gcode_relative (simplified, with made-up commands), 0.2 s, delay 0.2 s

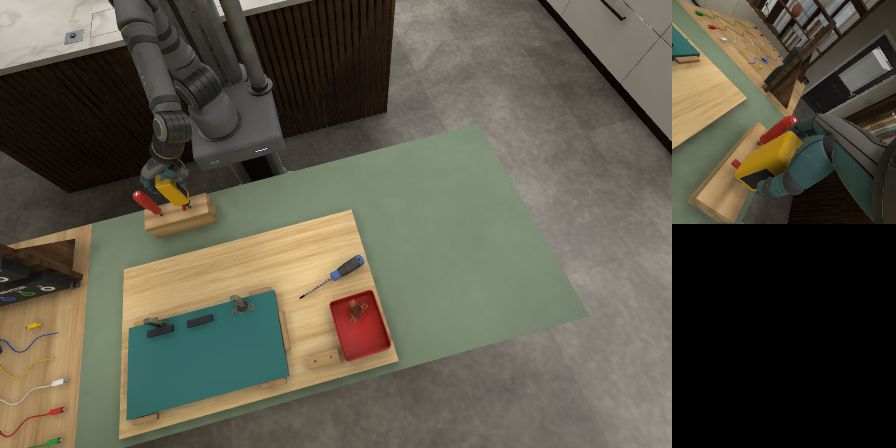R 342 -126 1053, -2 -3 -100, -5 -100 3, 59, tips 12 3 105, 18 75 106, 3 75 106. Base. Camera 919 245 1774, -43 4 -90, 25 96 -8

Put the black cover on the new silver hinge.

G91 G1 X-0.6 Y0.5 Z19.4 A0.0 B0.0 C0.0 S69.2
